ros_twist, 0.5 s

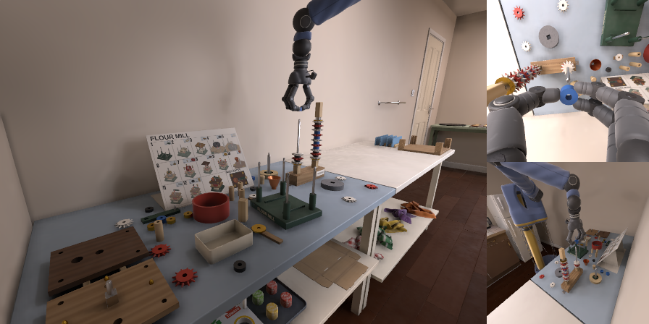R 153 -950 346, 0 0 -100, 96 29 0, 19, tips 0 -23 158, 15 18 160, -15 19 160. Base. Camera 608 9 376, -19 -95 -25, -98 20 -1

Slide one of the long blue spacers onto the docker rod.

twist: {linear: {x: -0.006, y: 0.017, z: -0.065}, angular: {x: -0.01, y: -0.02, z: 0.00}}
gripper: {position: 0.004}
thumb: {thumb_x: 0.000, thumb_y: 0.000, thumb_z: 0.000}
index: {index_x: 0.000, index_y: 0.000, index_z: 0.000}
middle: {middle_x: 0.000, middle_y: 0.000, middle_z: 0.000}
cmd_vel: {linear: {x: 0.000, y: 0.000}, angular: {z: 0.000}}
